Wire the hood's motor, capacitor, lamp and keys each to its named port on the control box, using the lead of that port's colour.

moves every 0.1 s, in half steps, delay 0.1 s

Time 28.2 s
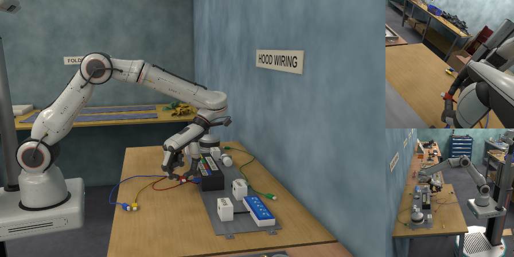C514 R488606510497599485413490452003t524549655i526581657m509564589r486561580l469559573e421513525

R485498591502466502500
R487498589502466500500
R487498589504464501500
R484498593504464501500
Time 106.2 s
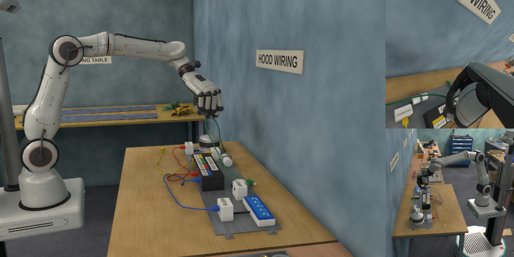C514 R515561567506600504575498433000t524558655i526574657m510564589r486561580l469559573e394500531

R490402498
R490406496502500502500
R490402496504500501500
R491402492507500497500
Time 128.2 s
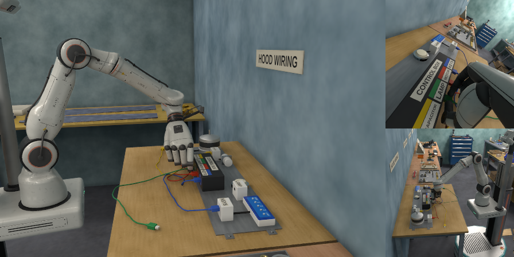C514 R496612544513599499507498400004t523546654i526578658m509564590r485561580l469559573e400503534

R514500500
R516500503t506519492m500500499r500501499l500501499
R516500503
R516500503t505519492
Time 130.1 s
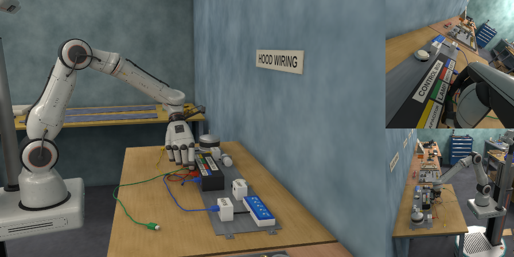C514 R497612545514599499509498400005t523545654i526579658m509564589r486561579l468560572e400503534

Rt500498500i500502500
Rt501498500i500502500
Rt500495501i499507499m500499503r500499502l500499502
Rt501496500i499510498m500499508l502496504
Rt501500500i499510499m500497510r500497508l501498504
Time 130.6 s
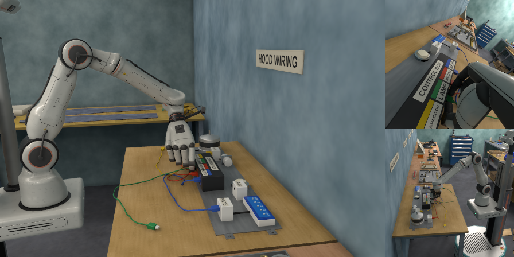C514 R497612545514599499509498400011t523541655i525583657m509563591r486560580l468559573e401503534

Rt501503500i499508500m499499510r500498505l501498507
Rt501505500i499506501m499500507r500496506l501499506
Ri499503501m500500503r500497505l501500503
Rm500500503l501500502
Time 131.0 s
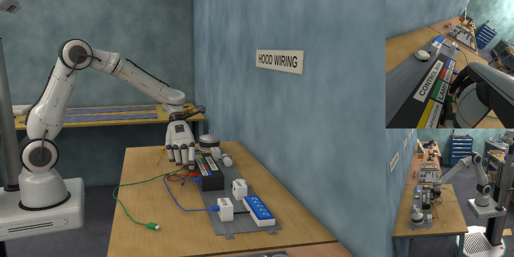C514 R497612545514599499509498400012t524544655i525592656m509561603r486556588l469556581e401503534

Rt500501500i500499501r500500503l500500503
Rt500501500m500501502r500501502
Ri500498500
Ri500497500r500501502l501499501
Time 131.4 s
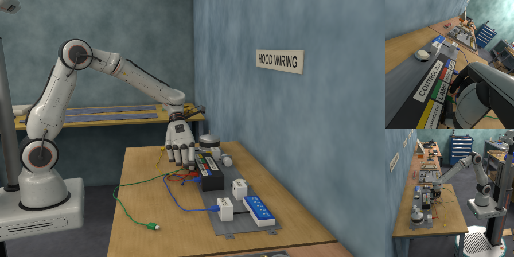C514 R497612545514599499509498400011t524544655i524592657m509562605r486556592l469556584e401503534

R496496499t500496500i500502500r500501501
R490486500r500501501
R488476502i500502500
R489468502502498500500i500500499
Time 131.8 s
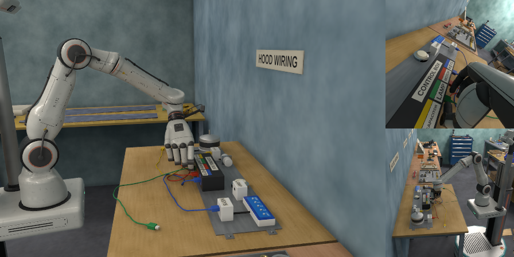C514 R496610545514599499509498400016t524541655i524593657m509562606r486557594l470555585e399502534

R488464512502492498500i500499500
R484462526502484498500i500499500
R479466541504474499500
R477474553504468499500
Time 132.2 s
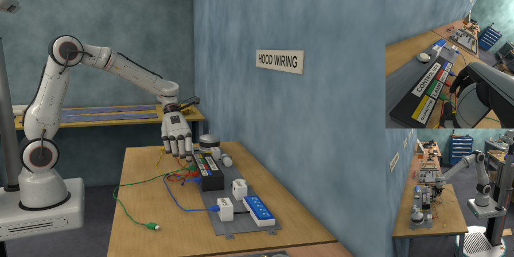C514 R493602551514599503521500402016t524540655i525593657m509562605r486557594l470555585e391499531

R474484560504464499500
R475490565502464498500
R473492566502464500500
R473494566502462500500
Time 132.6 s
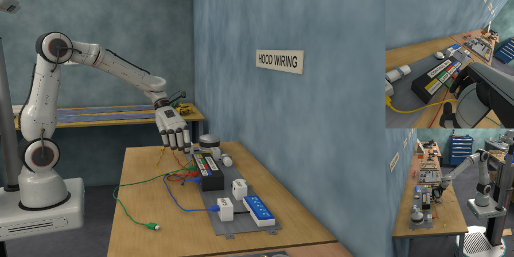C514 R487600566513599508547501412016t524540655i525593657m509562605r486557594l470555585e384497529

R475498565504464501500
R472498568504462501500
R472498568502462500500
R470498570502464500500
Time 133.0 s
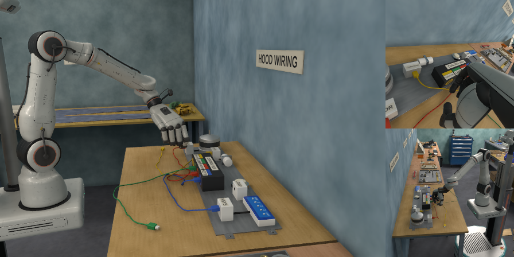C514 R481599581511599511570501429016t524540655i525593657m509562605r486557594l470555585e380496528

R472500570504464501500
R472498572504462501500
R472498570502464498500
R471500574502464498500
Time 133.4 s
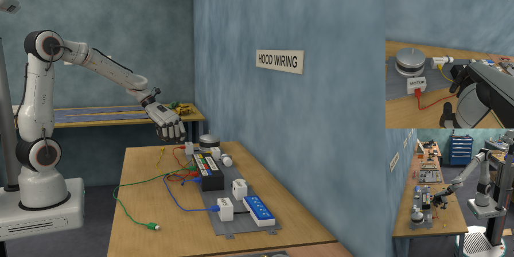C514 R475599598507599514587501450016t524540655i525593657m509562605r486557594l470555585e378496528

R471504576502462498500
R471508574502464498500
R471516574500464500500
R472524572500464502500
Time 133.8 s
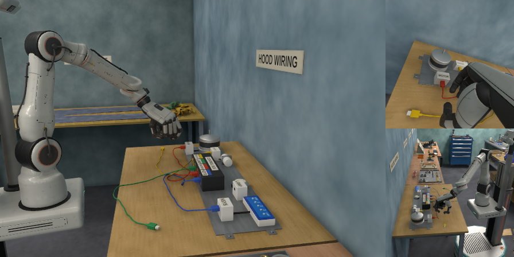C514 R468602615504599515597499477016t524540655i525593657m509562605r486557594l470555585e378496532

R475534565500466502500
R481544554498472502500
R485548538498480500500
R493538515502492500500
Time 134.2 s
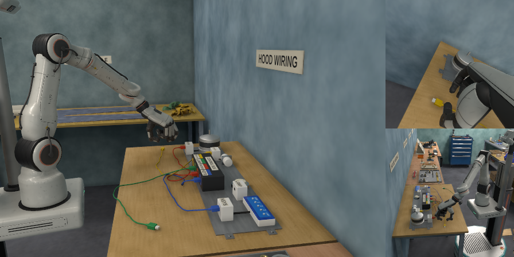C514 R463611627501599512600500498016t524540655i525593657m509562606r486557594l470555585e381498539

R498524502
R500512498502500500500
hold
hold
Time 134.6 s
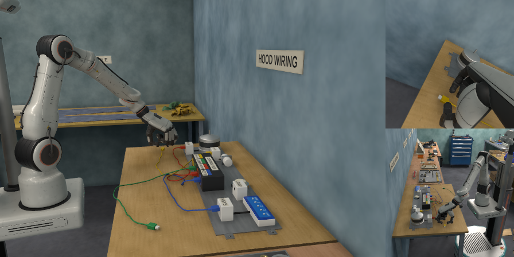C514 R463614628500599513600500499016t524540655i525593657m509562605r486557594l470555585e382499540

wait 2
R500504500502498500500
R500512500
R500518500502500500500
R500518500
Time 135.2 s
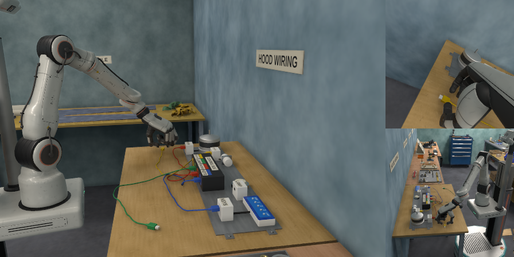C514 R463616628500599514600500500016t524540655i525593657m509562605r486557594l470555585e383499541

R500516498
R501512496
hold
R498500498
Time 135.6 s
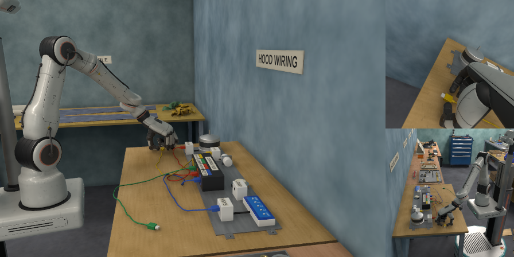C514 R463619629500599514600500500015t524540655i525592656m509562605r486557594l470555585e384500542

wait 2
Rt500505500i500495500
hold
Ri500495500
Rt500502500i501495500
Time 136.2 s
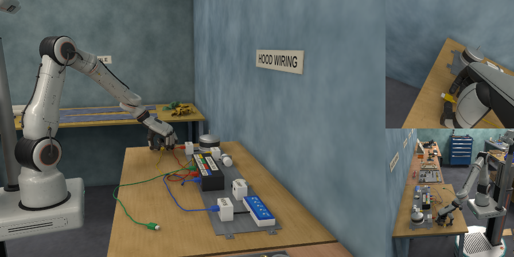C514 R463620629500599514600500500009t524545655i525588656m509562605r486557594l470555585e384500542

Ri501495500
Rt500502500i501495500
Rt500503500i500495500
Rt500499500i499500500
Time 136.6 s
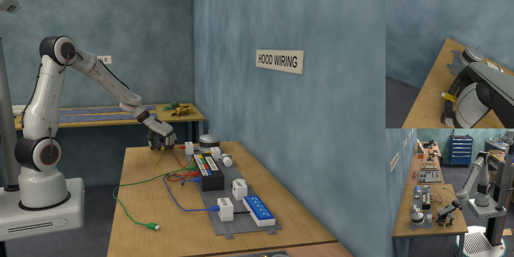C514 R463620629500599514600500500005t524546655i526583657m509562605r486557594l470555585e384500542

Rt500501499i500499499m500500498r500501498l500501499
Rt500503498i500497498m500499495r500500496l501500496
Rr500500496l501501496
Rt500504499m500500495r500500496l501501496
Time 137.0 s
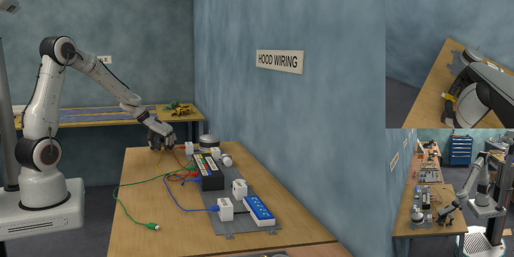C514 R463620629500599514600500500003t524547654i526582656m509561601r486557590l470556581e384500542

Ri501497499m500500495r500500496l501501496
Rm500500496r500501496l500501497
Rm500500496r500501496l500501497
R500492498t501507498i501492497m500501497
